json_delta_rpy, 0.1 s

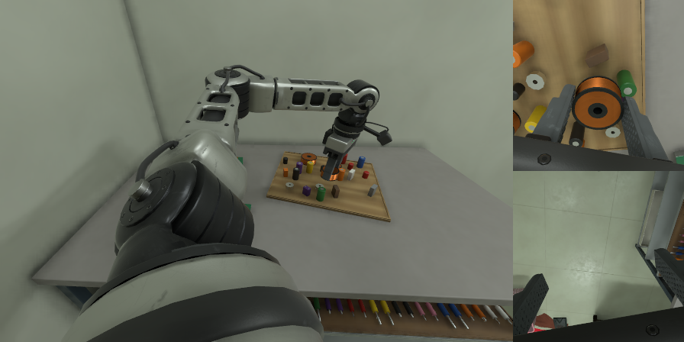R 353 -196 374, 0 0 -100, 0 100 0, 110. L 418 471 92, -5 9 -99, -84 -54 0, 48. Base. Head 72 33. Camera 68 85 406, 26 79 -55, 95 -31 0

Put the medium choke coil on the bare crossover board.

{"left": {"position": {"x": -22.5, "y": 17.3, "z": 0.3}, "rotation": {"roll": 0.1, "pitch": 0.1, "yaw": 1.2}, "grip": 0.34}}
